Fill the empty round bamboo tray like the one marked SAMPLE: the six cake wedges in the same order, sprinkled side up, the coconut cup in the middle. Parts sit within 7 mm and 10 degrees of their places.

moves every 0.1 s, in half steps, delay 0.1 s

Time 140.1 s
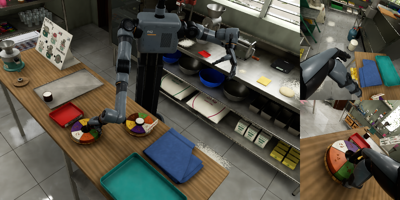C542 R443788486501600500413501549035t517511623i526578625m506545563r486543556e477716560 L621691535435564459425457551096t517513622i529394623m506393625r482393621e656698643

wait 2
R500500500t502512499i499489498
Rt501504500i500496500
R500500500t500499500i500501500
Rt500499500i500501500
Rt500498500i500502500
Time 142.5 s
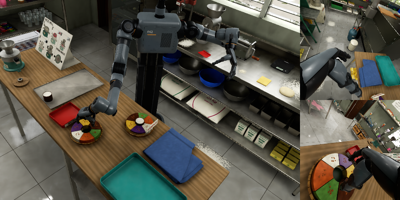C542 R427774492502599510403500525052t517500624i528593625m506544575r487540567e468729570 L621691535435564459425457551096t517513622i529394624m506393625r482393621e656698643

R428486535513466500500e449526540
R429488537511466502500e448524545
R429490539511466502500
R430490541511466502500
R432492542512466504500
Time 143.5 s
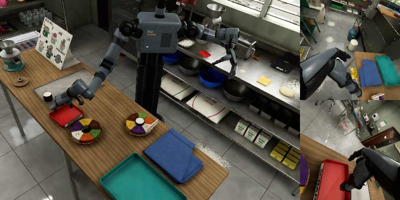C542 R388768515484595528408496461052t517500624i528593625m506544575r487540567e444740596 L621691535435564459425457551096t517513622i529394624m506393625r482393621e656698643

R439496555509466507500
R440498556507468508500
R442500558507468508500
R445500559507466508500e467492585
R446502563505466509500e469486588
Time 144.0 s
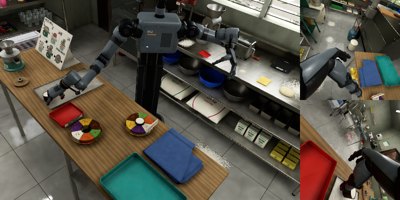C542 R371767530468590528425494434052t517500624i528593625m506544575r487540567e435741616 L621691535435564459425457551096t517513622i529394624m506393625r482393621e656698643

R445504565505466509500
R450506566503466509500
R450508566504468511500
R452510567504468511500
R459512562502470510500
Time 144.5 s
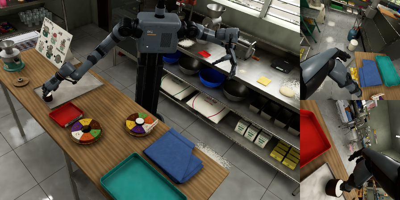C542 R357767545453586520448492415052t517500624i528593625m506544575r487540567e428736639 L621691535435564459425457551096t517513622i529394623m506393625r482393621e656698643

R466514553501474508500
R476516539500482504500
R484514525499488503500
R492508512501494502500
hold
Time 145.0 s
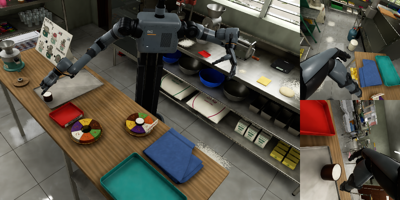C542 R347771559443581508471489405052t517500624i528593625m506544575r487540567e427730654 L621691536435564459425457551096t517513622i529394624m506393625r482393621e656698643

hold
hold
R500518500
R500534500
R501542502500498500500
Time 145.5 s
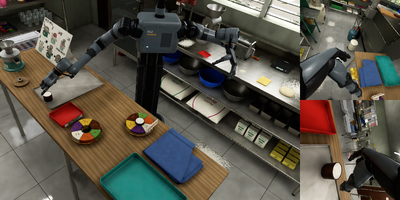C542 R347771559442581509472490405052t517500624i528593625m506544575r487540567e428730654 L621691535435564459425457551096t517513622i529394624m506393625r482393621e656698643

R500540500t500503500i500498500
R500530500t500505500i500495500
R500520500
Rt500505500i500495500
R500504500t500505500i500495500
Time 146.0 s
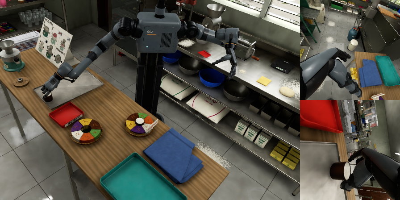C542 R347782559442581508472490404046t517504624i527589625m506544575r487540567e430734652 L621691535435564459425457551096t517513622i529394623m506393625r482393621e656698643

Ri500495500
Rt500504500i500495500
Rt499503500i499495500
Rt499503500i499495500
Rt500498500i500495500
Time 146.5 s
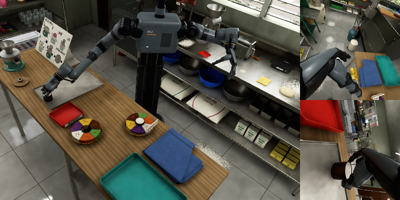C542 R347782560442581508472490404037t517509624i527581625m506544575r487540567e430734651 L621691535435564459425457551096t517513622i529394624m506393625r482393621e656698643

Rt501503500
Rt501510500i499491499m500500497r500500497
Rt501516499i499488498
R500496500m500500497r500500497
R500486500t501516499i499486498m500500497r500500497
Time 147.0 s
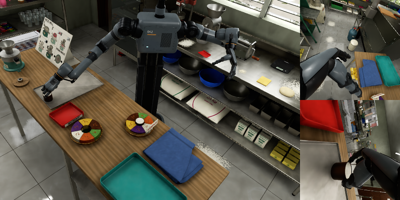C542 R347782560442581508472490404034t517510624i526579625m506544572r487540564e430734651 L621691535435564459425457551096t517513622i529394624m506393625r482393621e656698643

R500474500i499485498m500500497r500500497
R501460502m500500497r500500497
R504448499m500500497r500500497
R514446480500496500500
R528454460500490500500t503515498m500500497r500501497
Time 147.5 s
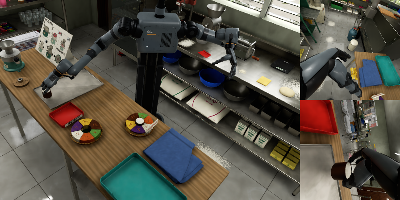C542 R347772559442581508473490404034t516511624i526579625m506544567r487541560e428731654 L621691535435564459425457551096t517513622i529394624m506393625r482393621e656698643

R544466441500484500500
R554472427500482500500
R561478422500482500500m500501498r500501499
R566484420500482500500
R568488424500480500500
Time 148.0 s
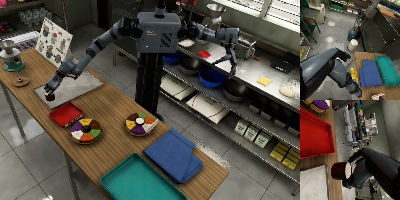C542 R361764540441581499488490401034t517511623i526579625m506544564r487542557e424729649 L621691535435564459425457551096t517513622i529394623m506393625r482393621e656698643

R570490425500480500500
R573494428499482498500
R575496432499482498500
R577498433500480500500
R580500434500480500500
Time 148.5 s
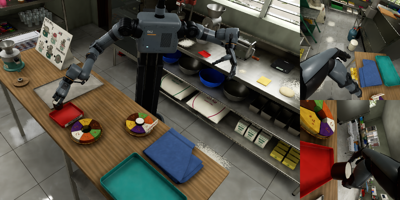C542 R381762520442581489505490401034t517511623i526579625m506545564r486542557e422731638 L621691535435564459425457551096t517513622i529394623m506393625r482393621e656698643

R581502438500480500500
R583504441499480498500
R585506443499482498500
R585508447498482501500
R588512450498480501500
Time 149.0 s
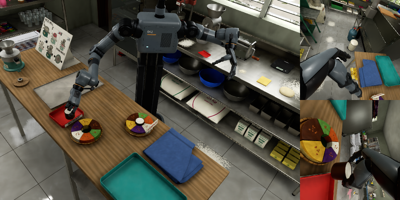C542 R404764503445581479523490403034t517511623i526579625m506545564r486542557e424733626 L621691535435564459425457551096t517513622i529394623m506393625r482393621e656698643

R587514453499480498500
R579516460499484498500
R565518469500486500500
R549518477500488500500
R531516486499492498500
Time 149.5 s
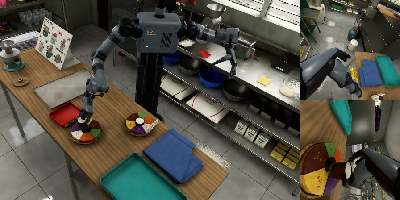C542 R425768491449581470538490408034t517511623i526579625m506545564r486542557e428737616 L621691535435564459425457551096t517513622i529394624m506393625r482393621e656698643

R515510494
hold
hold
hold
R501506502
R501514502497500499500
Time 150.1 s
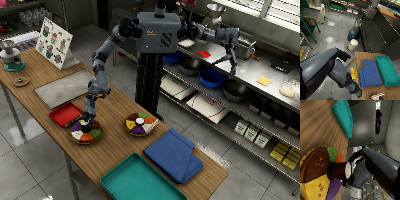C542 R428770490450581469540489409034t517511623i526579625m506545564r486542557e430737615 L621691535435564459425457551096t517513622i529394624m506393625r482393621e656698643

R501516502
R500516500
R500522500
R500526500
R501528502
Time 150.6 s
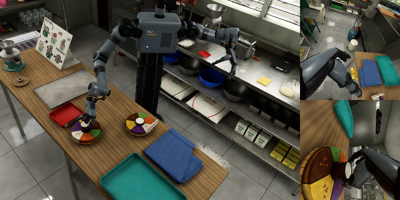C542 R428775490451581468540488409034t517511623i526579625m506545564r486542557e432739615 L621691535435564459425457551096t517513622i529394624m506393625r482393621e656698643

R501528502
R500524500
R500518500
hold
hold
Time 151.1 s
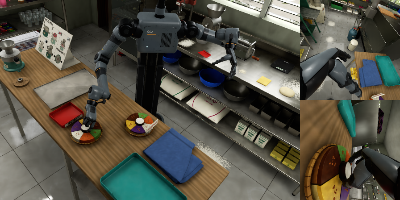C542 R428782490451581468540488409034t517511623i526579625m506545564r486542557e434741616 L621691535435564459425457551096t517513622i529394623m506393625r482393621e656698643

R500500500
hold
Rt503511499i499488498
Rt501504500i500496500
Rt500499500i500501500
Rt500499500i500501500
Rt500498500i500502500
Rt500498500i500502500
Rt500495500i500506500m500500502r500499502
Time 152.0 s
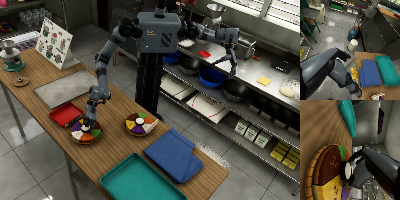C542 R428782490451581468540488409037t516509623i527581625m506545564r486542557e434741615 L621691535435564459425457551096t517513622i529394623m506393625r482393621e656698643

Rm500499505r500499505
Rt501497500m500500506r500498506
Rt501498500m500500506r500499506
Rt501495500i500503499m500500506r500499505
R500492500t501489500i501509500
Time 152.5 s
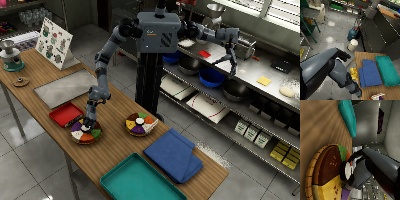C542 R428782490451581468540488409044t516505623i527587625m506544570r487540563e434741616 L621691535435564459425457551096t517513622i529394624m506393625r482393621e656698643

R500480500t501487500i501509500m500500503r500500502
R498466501t501494500
R499454503t500501500i500502500m500500501
R500446513
R500444528
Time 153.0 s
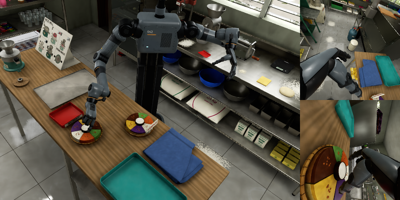C542 R428775490451581468540488409060t517494624i528596625m506544574r487540566e432739616 L621691535435564459425457551096t517513622i529394624m506393625r482393621e656698643

R497442548
R497444565
R496448576
R496454581
R495458583
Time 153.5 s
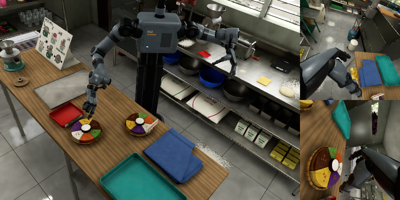C542 R427760505451581467540488409058t517496624i528597625m506544575r487540566e425734628 L621691535435564459425457551096t517513622i529394624m506393625r482393621e656698643

R495464583
R496472576
R497478565
R497486548
R497492533
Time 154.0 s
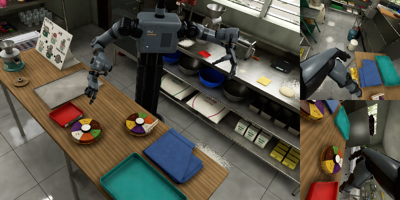C542 R426750526451581467540488409058t517496624i528597625m506544575r487540566e423728649 L621691535435564459425457551096t517513622i529394624m506393625r482393621e656698643

R497498516
R498500505
hold
R500500500
hold
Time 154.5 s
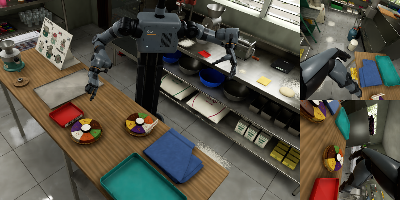C542 R426750530450581468540488409058t517496624i528597625m506544575r487540566e424727654 L621691535435564459425457551096t517513622i529394624m506393625r482393621e656698643

hold
hold
hold
hold
hold
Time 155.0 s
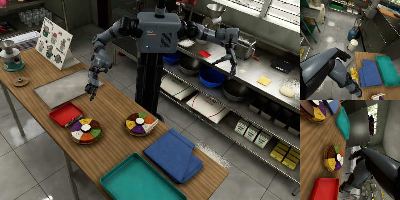C542 R426749530450581468540488409058t517496624i528597625m506544575r487540566e424727654 L621691535435564459425457551096t517513622i529394624m506393625r482393621e656698643

done
